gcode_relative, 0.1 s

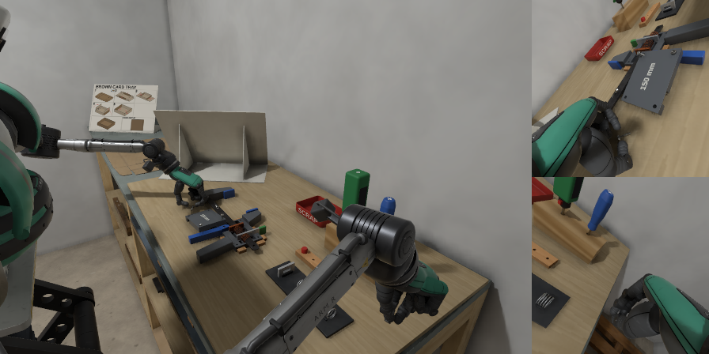R 545 -440 123, 0 1 -100, 100 0 0, 0, tips 15 41 124, 23 50 125, 6 50 125, -10 41 61, -21 40 54. L 461 236 17, -2 -6 -100, -82 57 -2, 9, tips 18 -30 107, 18 -64 108, 6 -44 74, -10 -40 65, -22 -39 60. Base. Camera 188 -630 508, 50 77 -40, 84 -54 0

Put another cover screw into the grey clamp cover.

T2 G91 G1 X0.0 Y0.0 Z0.0 A0.0 B0.0 C0.0 S9.5
